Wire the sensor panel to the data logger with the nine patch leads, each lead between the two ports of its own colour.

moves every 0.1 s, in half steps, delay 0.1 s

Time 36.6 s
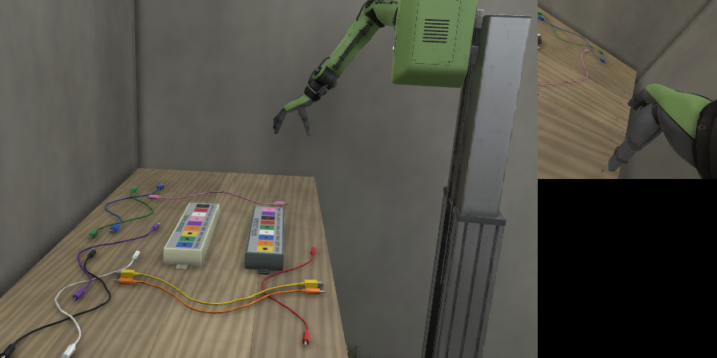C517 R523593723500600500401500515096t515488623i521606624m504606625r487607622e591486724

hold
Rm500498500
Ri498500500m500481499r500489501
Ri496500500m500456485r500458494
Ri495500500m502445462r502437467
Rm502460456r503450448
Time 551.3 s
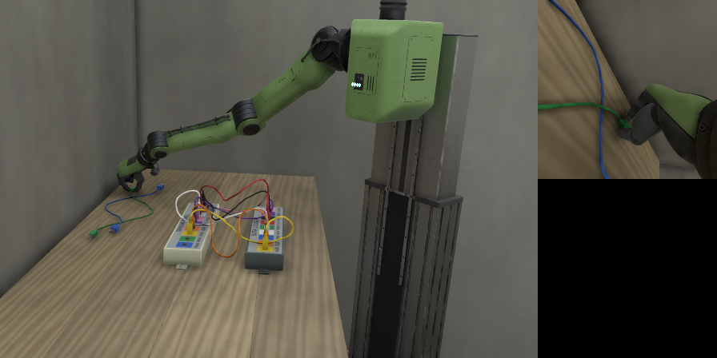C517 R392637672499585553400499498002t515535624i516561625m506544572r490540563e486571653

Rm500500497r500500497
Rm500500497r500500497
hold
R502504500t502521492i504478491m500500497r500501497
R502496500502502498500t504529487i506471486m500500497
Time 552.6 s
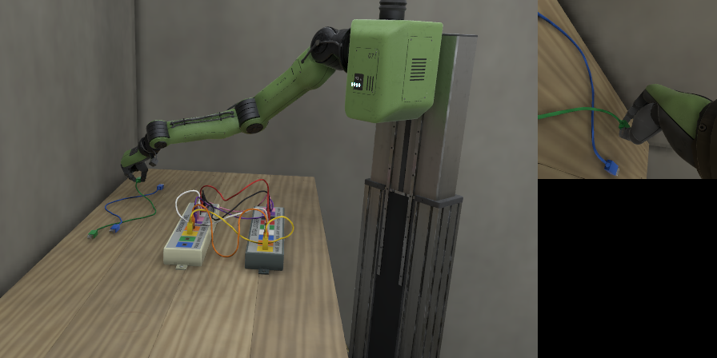C517 R399628671509583555401502513003t515534624i517560626m506545562r490543556e489570658

R566500489498532502500t503521492i503479492m500500501
R568496489500532502500t503523491i504476490
R570494489500532502500t504526489i505474488
R570492491502532504500t505528488i502471486
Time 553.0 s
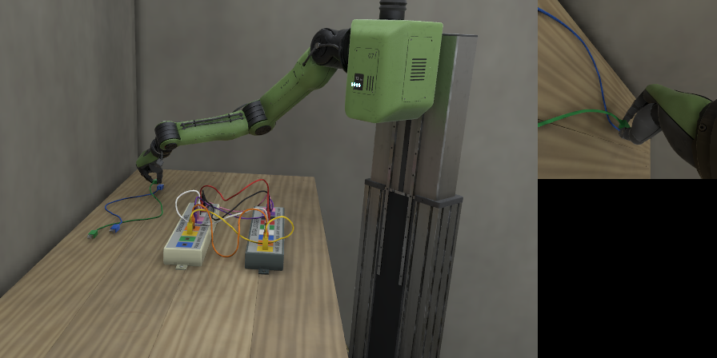C517 R414627668521584551407501536002t515535624i520560626m506545563r490543556e494572663

R566502491502530504500t507529487i501470485
R556520494500524502500
R538534496496516500500t506530486i506471486
R518538500496510498500t504523490i503477490m500500499
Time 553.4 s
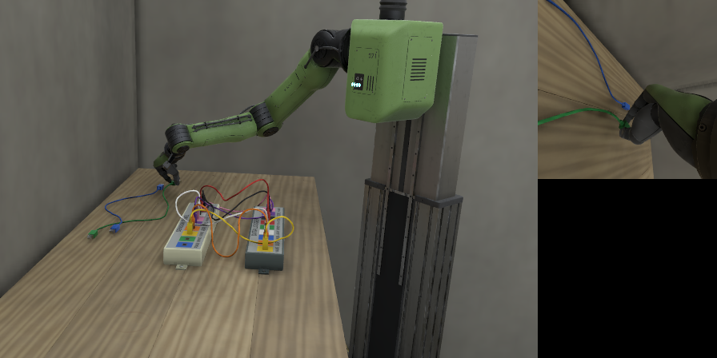C517 R428628666528584545416498555002t515535624i516559626m506545563r490543556e499574666

R506534500496504498500t503515495i502485495
R500526498496500498500t503513496i500485495
R500516498t505513496i496484494
R500506500i500485494
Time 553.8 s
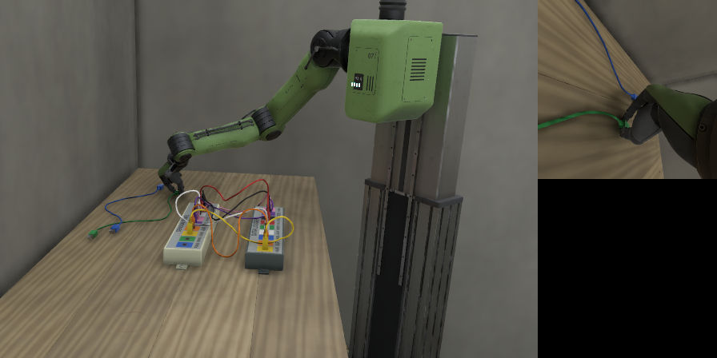C517 R430635666531585541419501559003t515535624i518560626m506545562r490543556e501576664

R500502500
hold
hold
Rt500507498i501493498
Rt500499500i500499500
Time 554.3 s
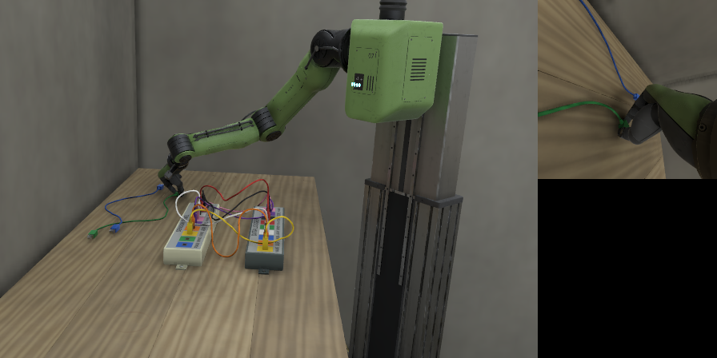C517 R430636666531586541419502558003t518534624i516560625m506545562r490543556e501577664

Rt500498500i500501500
Rt501497500i500502500
Rt501497500i500504500
Rt500494500i500506500m500500502r500499502
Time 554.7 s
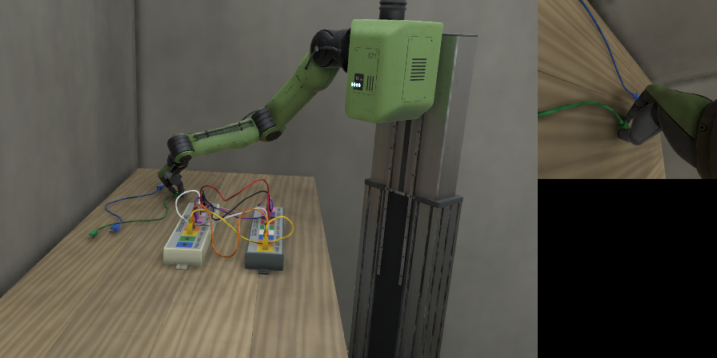C517 R430636666531586541419502558007t517532624i515562626m506545562r490543556e501577664

Rt498493500m500499507r500498506
Rm500499505r500497507
Rt498499500m500499507r500498506
Rm500501504r500499505
